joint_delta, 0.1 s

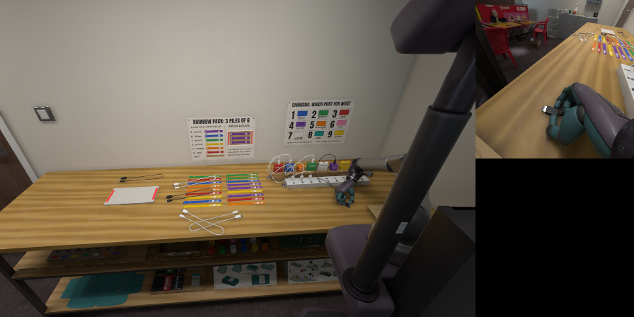R joints 36 86 44 55 -22 90 -96, 494 -86 -3, -49 -11 -87, -22 98 0, 5, tips 18 31 106, 18 60 108, 6 43 74, -10 40 66, -22 39 59. Torso joints 722. Base. Camera -391 468 823, 85 2 -52, 2 -100 0

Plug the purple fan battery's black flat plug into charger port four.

R500501499499500499500495t501517491i503485490m500500497r500500498l501501498 B500500500
